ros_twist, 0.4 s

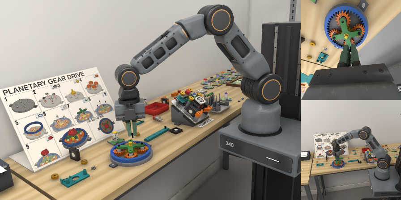R 511 -201 102, -1 0 -100, -81 59 0, 6. Base. Camera 1013 544 482, -59 -75 -29, -77 63 -7

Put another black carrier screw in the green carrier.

twist: {linear: {x: 0.047, y: 0.021, z: -0.068}, angular: {x: 0.00, y: 0.01, z: 0.38}}
gripper: {position: 0.000}
cmd_vel: {linear: {x: 0.000, y: 0.000}, angular: {z: 0.000}}
